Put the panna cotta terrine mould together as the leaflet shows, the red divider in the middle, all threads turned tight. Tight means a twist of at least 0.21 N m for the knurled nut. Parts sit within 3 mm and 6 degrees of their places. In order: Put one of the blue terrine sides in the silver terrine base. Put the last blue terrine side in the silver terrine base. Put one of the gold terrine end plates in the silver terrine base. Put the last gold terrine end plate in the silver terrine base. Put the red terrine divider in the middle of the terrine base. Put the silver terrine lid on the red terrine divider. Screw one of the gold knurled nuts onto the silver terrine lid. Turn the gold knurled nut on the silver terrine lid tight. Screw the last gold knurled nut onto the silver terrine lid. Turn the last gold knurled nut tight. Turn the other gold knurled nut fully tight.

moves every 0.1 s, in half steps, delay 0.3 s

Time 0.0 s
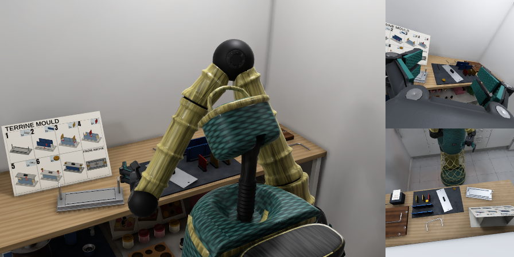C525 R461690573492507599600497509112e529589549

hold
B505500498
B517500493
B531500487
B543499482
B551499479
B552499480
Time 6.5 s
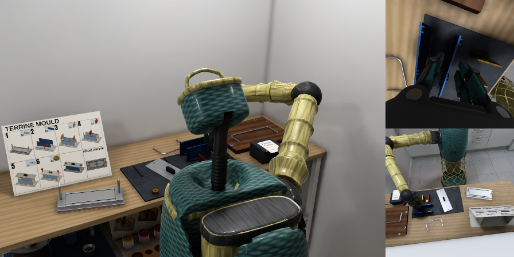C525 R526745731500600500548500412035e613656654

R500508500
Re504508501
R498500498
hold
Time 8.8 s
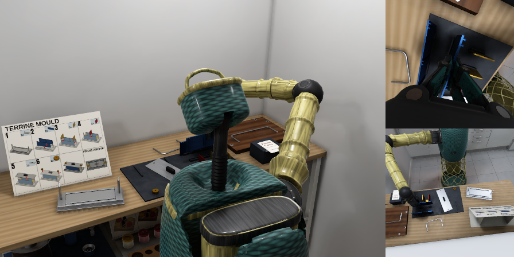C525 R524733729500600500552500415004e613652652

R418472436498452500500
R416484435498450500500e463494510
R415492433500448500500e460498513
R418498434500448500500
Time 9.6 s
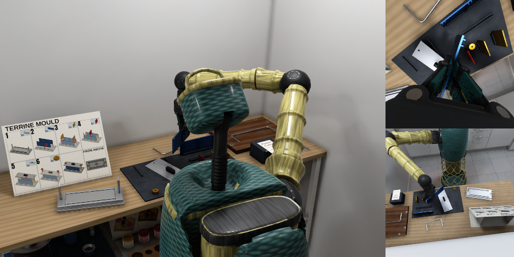C525 R491717703501600501595500468004e599644652

R415498433500450502500
R417500432500448500500
R416498435498448500500e435510510
R416498435498448500500
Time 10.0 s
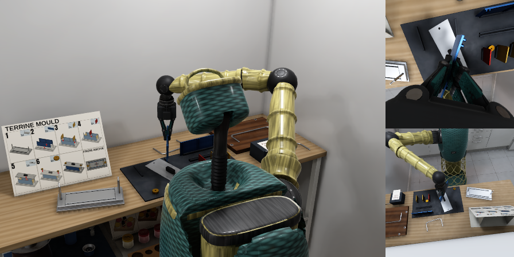C525 R473717689500600500600500508004e586642655

R418500434500448500500
R415498433500448502500
R415498433498450502500
R416500435498450500500
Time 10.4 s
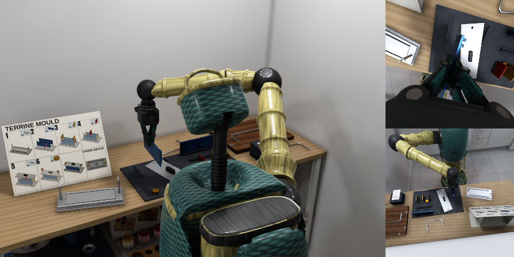C525 R454717674500600500588499547004e571643656

R418500434500448500500
R417498432500448500500
R417500432500448500500
R416504435500450500500e416522490
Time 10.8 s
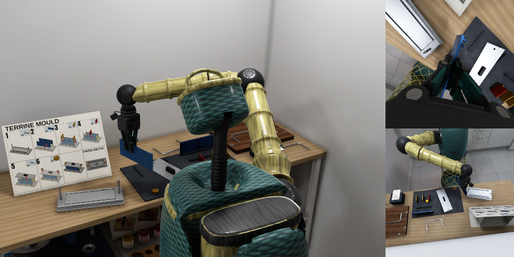C525 R435717659500600500563500578004e554644656

R416510435500450502500
R418522436500450502500
R425532439500452500500
R433552445500458500500
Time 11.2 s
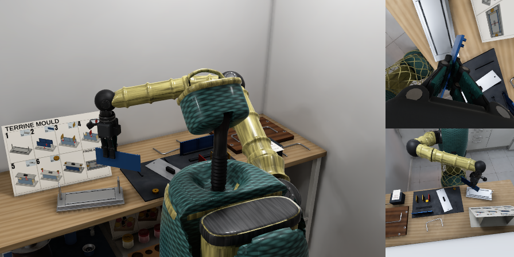C525 R417717644501600500528500596004e535648654

R443568455500464500500
R462570469500476500500
R480562484500488502500
R493548495
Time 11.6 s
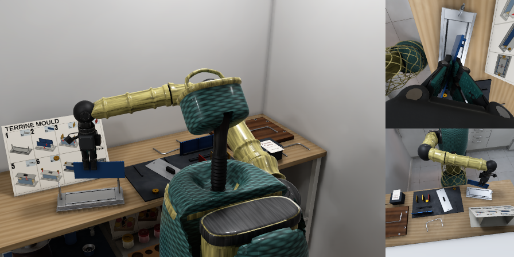C525 R399725631500600500491500600004e517655650

R500534498500498500500
R500522500
R500512498500500500500
R500504500
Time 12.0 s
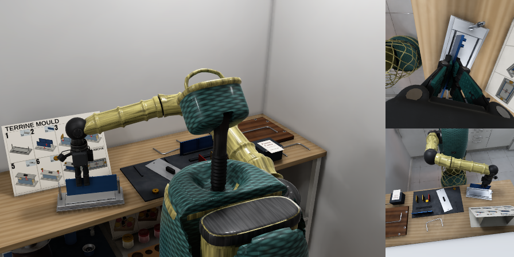C525 R394739627500600500479500598004e510662650

R502502500
hold
hold
hold
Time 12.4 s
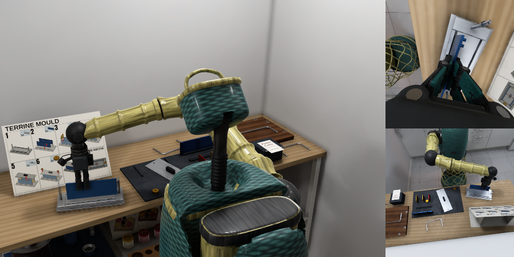C525 R393743627500600500478500598004e509664650

R500498500
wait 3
R498500498
R493504497
R491506496
R493504495
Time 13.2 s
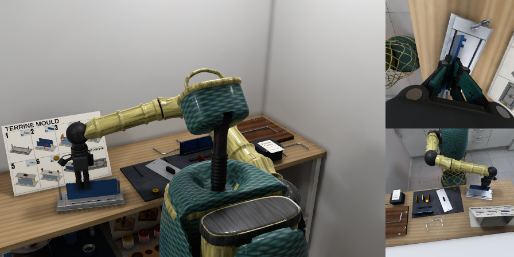C525 R394743627500600500478500598004e509664650

R493504495
R493504497502502502500
R496506499
R500508498
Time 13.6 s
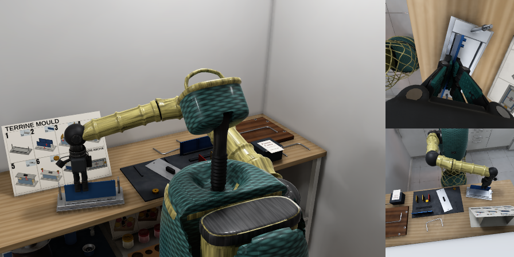C525 R392744626500600500478500598004e508665650

R502510500
R500508500
R500508500
R500510498
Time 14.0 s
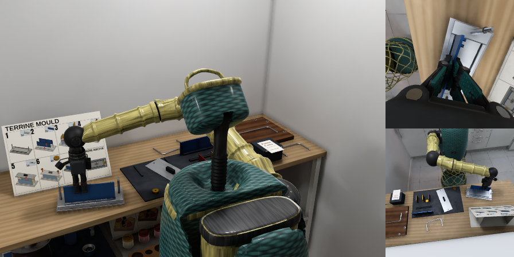C525 R391746625499600501479499598004e507666649

R500514500
R500500500500500500500
hold
hold
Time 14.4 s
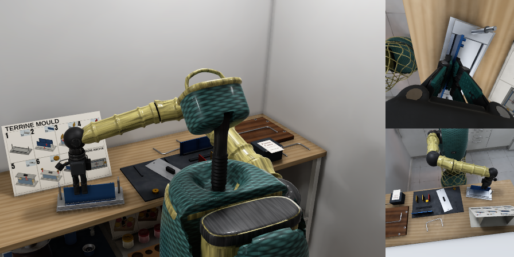C525 R391747625500600502479498598004e506666649

hold
R500500500
hold
hold
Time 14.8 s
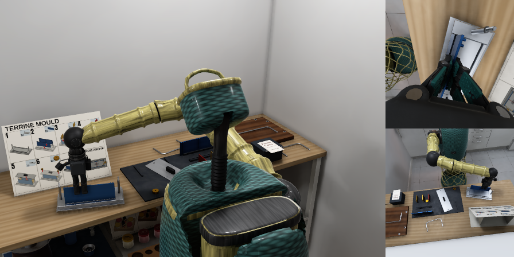C525 R391747625500600502479498598004e506666649

R500502500
R500506500
R500510500
R500514500
R500518500
R500500500
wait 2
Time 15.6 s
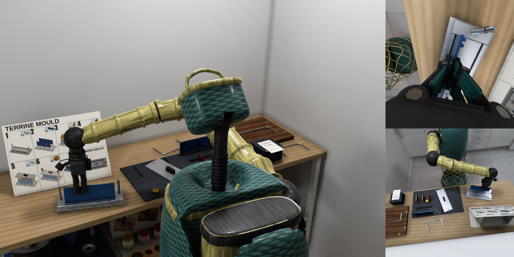C525 R391747625500600502479498598004e506666649

hold
hold
hold
hold
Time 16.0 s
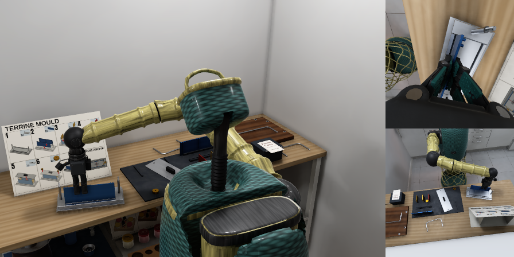C525 R391747625500600502479498598004e506666649

R500502500
R500504500
hold
R500506500
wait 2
R500504502
hold
R502506500
R501506496
hold
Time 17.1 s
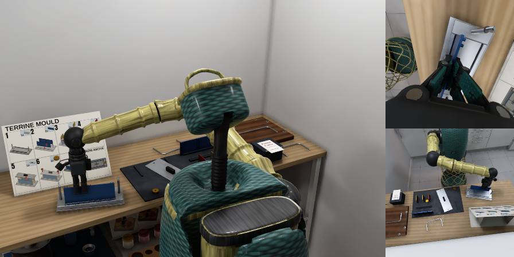C525 R391747626500600501479498598004e506666649

R500504498
R498504500
hold
R496506501
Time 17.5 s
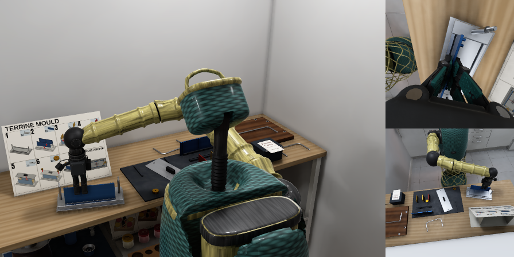C525 R391747625499600502479498598004e506666649

hold
R498506502
hold
R502504502
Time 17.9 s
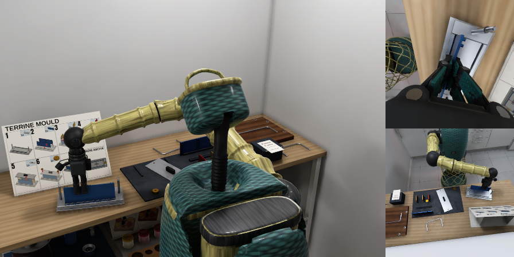C525 R391747626500600501479498598004e506666649

R504504499
R506506499
hold
R504504499
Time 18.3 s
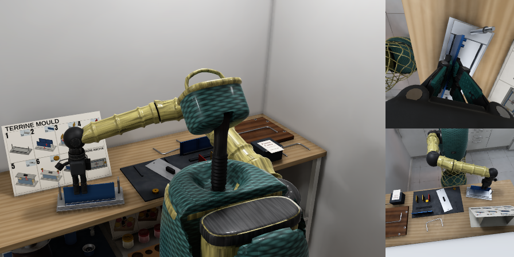C525 R391747626500600501479498598004e506666649

R504506499
R503506497
R502504498
R500504498
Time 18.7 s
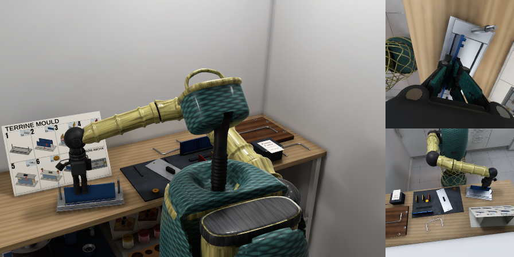C525 R391747626499600502479498598004e507666649

R499506496498500498500
hold
R497506497
R493504497
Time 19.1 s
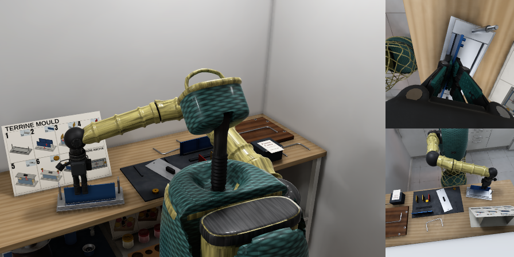C525 R392747625499600502479498598004e507666649

R493506497
R496504499
R498504500
R500504502
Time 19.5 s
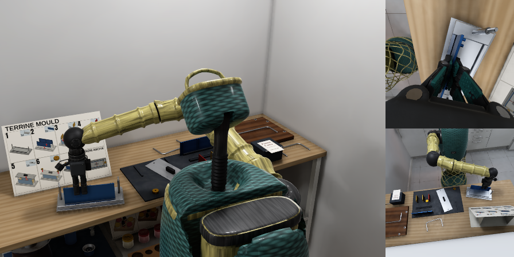C525 R391747625500600501479499598004e506666649

R500506500
hold
R500504500
R500506500
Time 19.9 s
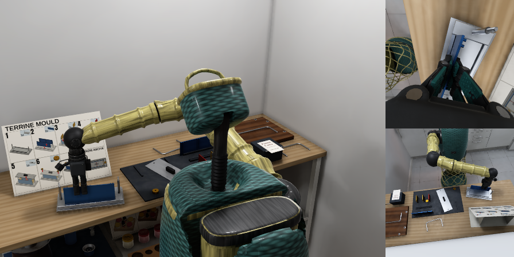C525 R391748625500600501479499598004e506667649

hold
hold
R498504498
R500500500
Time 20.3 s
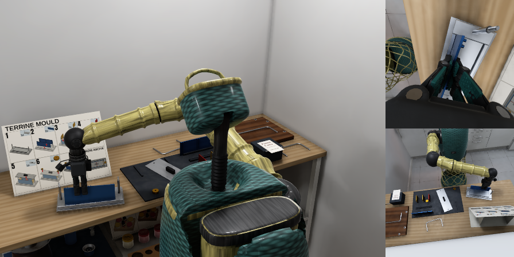C525 R391748625499600501479499598004e507667650

R500502500
R500504500
R500504500500500498500
R500504498
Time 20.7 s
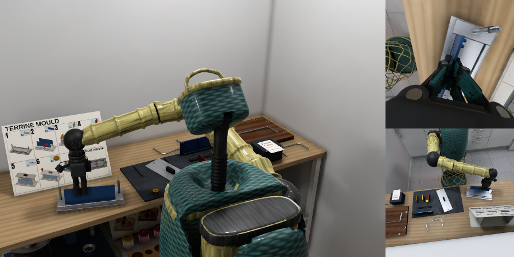C525 R391749625500600501479499598004e506667649

R502504498500500498500
R502504500502500498500
R500504500502500498500
R502504500501500496500
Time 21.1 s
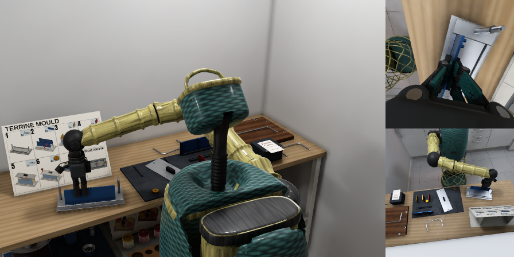C525 R391750625502600501479500598004e505668649

R502506500
hold
R500506502500500498500
hold
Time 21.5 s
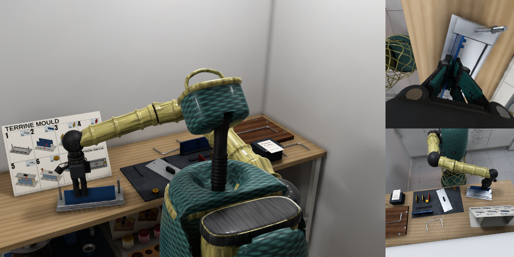C525 R391750625503600501479499598004e504668649

R500506500500500500500
hold
hold
hold
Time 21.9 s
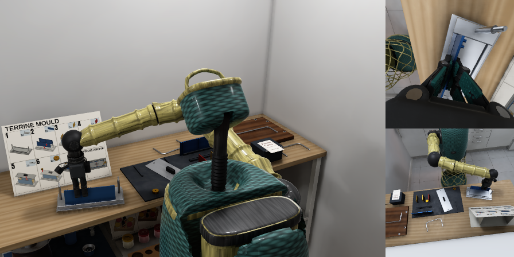C525 R391750625503600501479500598004e504668649

R500504500
hold
R500500500
hold
hold
hold
hold
R500500500500500500529
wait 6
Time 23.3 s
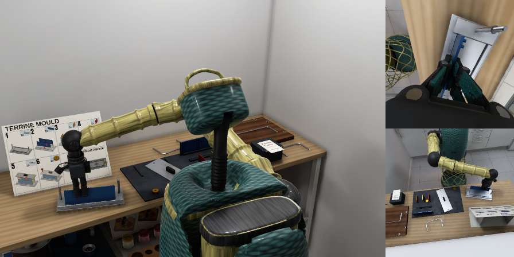C525 R391750625503600501479500598004e504668648

hold
R500498500
R500484500
R500466500
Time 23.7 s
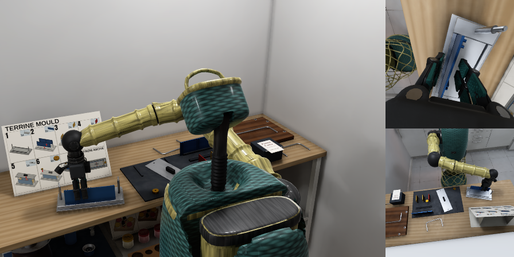C525 R391750625503600501479500598035e504668649

R505446503
R510434510
R531438530500498500500
R553450554500496500500
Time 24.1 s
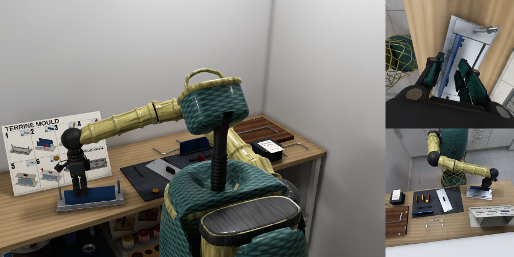C525 R391747625503600501479500598035e505666648

R569468569500494500500
R571480572
R571488570500496500500
R571494572500494500500
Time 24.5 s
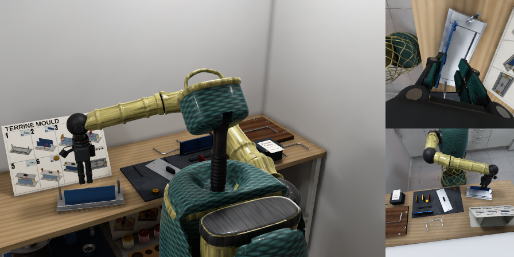C525 R398734632503600501477499597035e514659651

R572498574500494500500
R572500574500496498500
R571500572500496498500
R571500570500494500500
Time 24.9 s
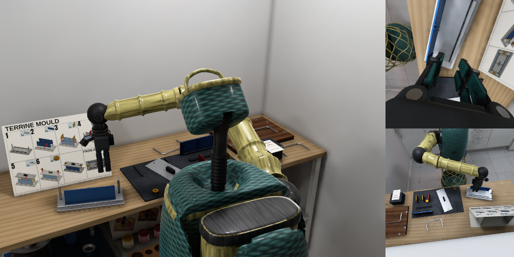C525 R414730648502600502473499596035e532658657

R573498572500494500500
R574498574500496500500
R572500574500496500500e568516511
R571500572500494500500e566518510
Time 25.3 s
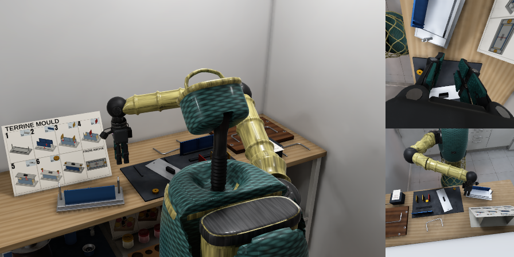C525 R430731664502600501469499595035e548660662

R571500572e563514507
R571500572500496500500
R571500572500494500500
R571498572500494500500
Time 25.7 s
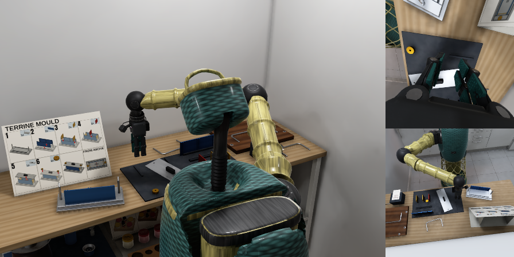C525 R446730681501600501466500594035e564663665

R571500572
R571500572502496500500
R571500572502494500500
R571498572500494500500
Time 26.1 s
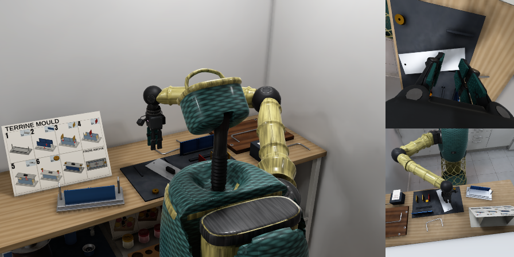C525 R463730697500600500462500592035e578666665

R571500572500494498500
R571500572500496498500e534518498
R571502572500496500500
R571504570502496500500
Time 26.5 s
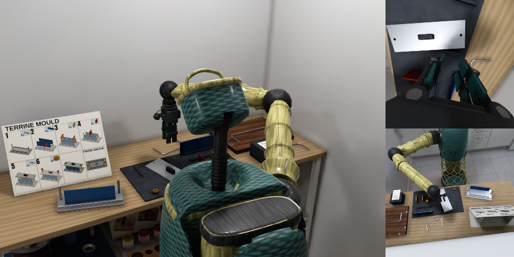C525 R479730713500600500458500591035e588668665

R561504560502496500500
R548506549502496500500
R530512532
R516516517
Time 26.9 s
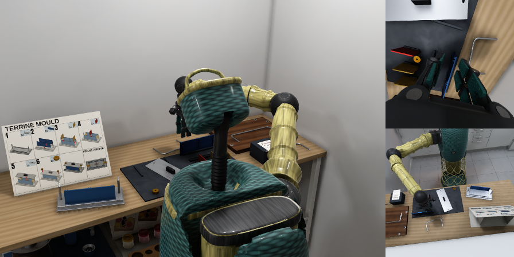C525 R495731730500600500455500589035e595672664

R507514505500500500500
R502510500
hold
R498502500
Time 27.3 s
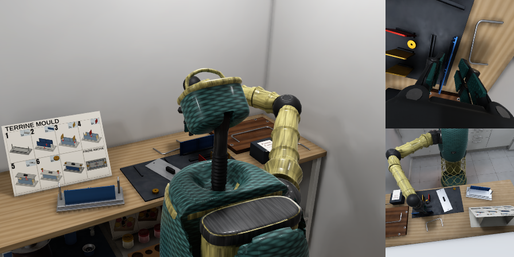C525 R503734737500600500453500589035e598674664

hold
hold
hold
hold
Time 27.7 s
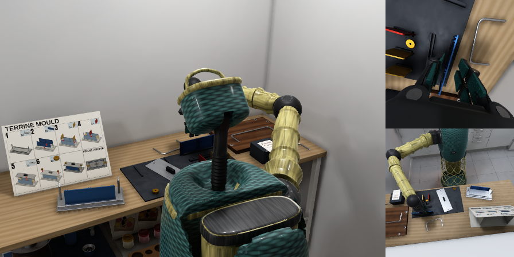C525 R503735738500600500453500589035e598675664

hold
R497498497
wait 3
R500510498500498500500
R500524498
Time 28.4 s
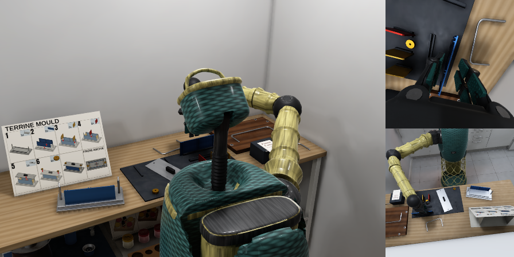C525 R503735737500600500454500589035e598675664

R500538500
R500546500
R500544498
R500534498
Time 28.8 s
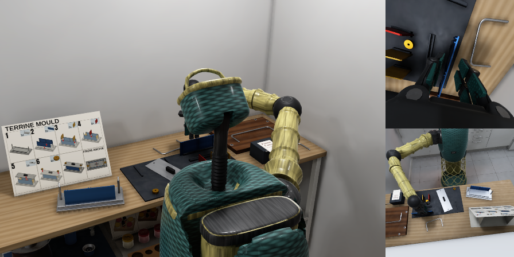C525 R503739737500600500453500588035e598676664

R500524500
R500516500
R498510498
R498506498
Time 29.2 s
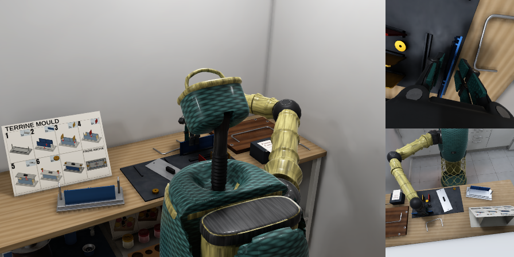C525 R503748737500600500453500588035e598679665

hold
R500500498
hold
hold
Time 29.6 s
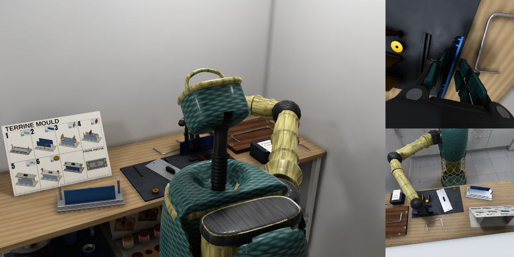C525 R503750737500600500453500588035e598680665

hold
R500500500500500500465
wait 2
R498498498
hold
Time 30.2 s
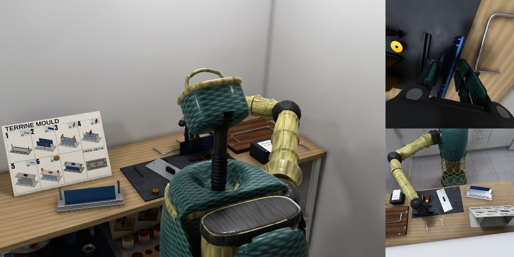C525 R503750737500600500453500588029e598680665

hold
R500488498
R500472498
R492454492
R477444480
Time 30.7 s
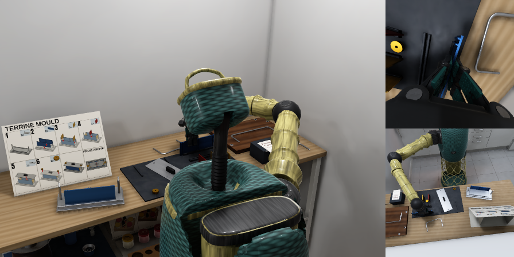C525 R503750737500600500453500588004e598681665

R457446464502502498500e482478500
R437458448500504498500
R427472438500506500500
R422480435500506500500
